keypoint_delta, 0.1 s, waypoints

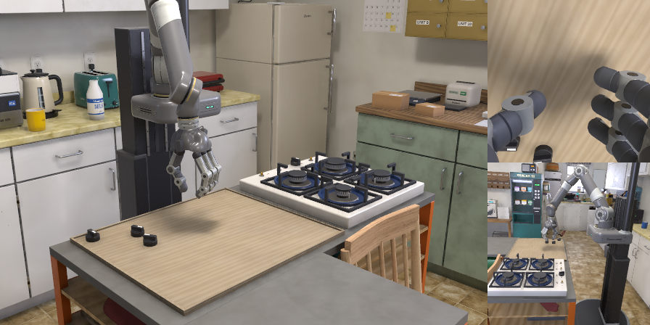R -144 523 1455, 6 100 -2, 91 -6 -41, 46, tips 0 -36 176, 30 33 178, 0 34 178, -30 33 178. Base. Camera 645, 0 30 96, 100 0 0

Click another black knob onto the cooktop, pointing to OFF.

R468504456504500497496500501t500500500i500500500m500499500r500501500 B501500500
